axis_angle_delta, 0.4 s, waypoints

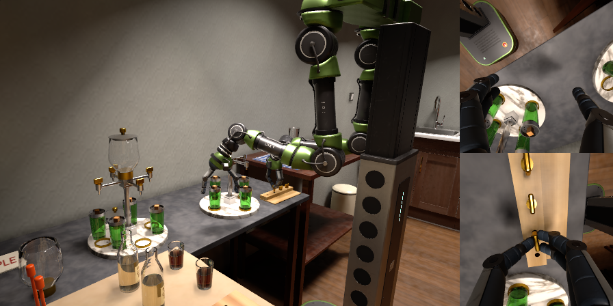R 450 -104 65, -8 0 -100, -100 3 8, 3, tips 0 -11 145, 12 9 146, -12 11 146. L 379 360 174, 0 0 -100, 57 82 0, 118, tips 0 68 145, 12 -67 146, -12 -67 146. Base. Camera -464 1181 608, 68 -70 -23, -71 -70 2

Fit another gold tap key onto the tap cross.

right position: -1.0 8.0 13.1; rotation: 0.03 0.21 0.98 0.8; gripper: 0.0; thumb: 0.0 1.0 -0.4; index: 0.0 -0.8 -0.3; middle: 0.0 -0.7 -0.2
left position: 0.0 0.0 0.0; thumb: 0.0 0.0 0.1; index: 0.0 0.0 0.0; middle: 0.0 0.0 0.0
base: 0.0 0.0 0.0
